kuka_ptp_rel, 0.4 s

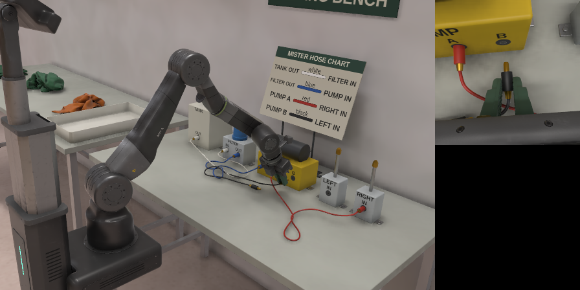R joints 11 45 79 13 27 -21, 685 -168 54, 51 0 -86, 0 -100 -1, 14. Torso joints 399. Base. Camera -524 -1097 774, 64 68 -36, 74 -67 3

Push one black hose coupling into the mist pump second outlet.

PTP_REL {A1 -0.09, A2 1.37, A3 -2.47, A4 -0.07, A5 0.92, A6 -0.22}
GRIP(0.3)
